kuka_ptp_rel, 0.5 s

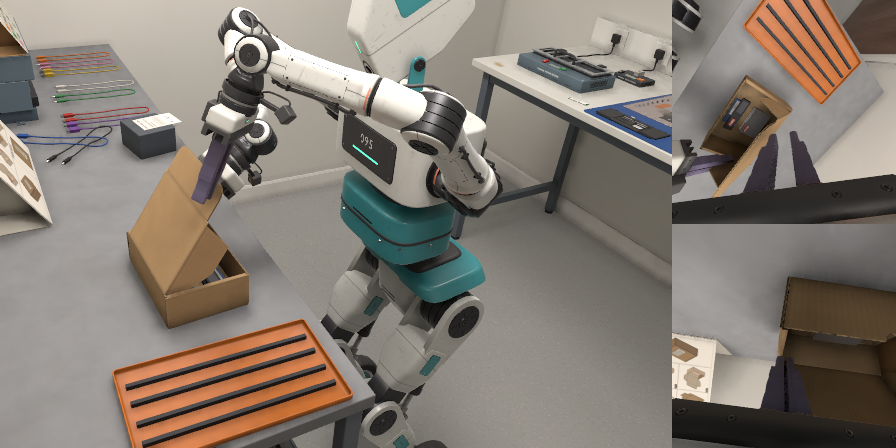R joints 127 26 -128 124 -134 65 114, 562 -112 979, 83 1 -55, 0 100 0, 2. L joints 136 19 -111 74 -62 83 5, 557 98 1145, 37 -5 -93, 66 72 23, 20. Torso joints 289. Base. Camera 886 1015 1708, -47 -70 -54, -85 51 8

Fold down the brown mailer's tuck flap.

R: PTP_REL {A1 0.02, A2 -0.04, A3 0.06, A4 0.00, A5 0.06, A6 0.05, A7 -0.03}
R: GRIP(2.9)
L: PTP_REL {A1 -3.99, A2 -14.09, A3 2.18, A4 -16.71, A5 3.56, A6 8.66, A7 -19.82}
L: GRIP(52.3)
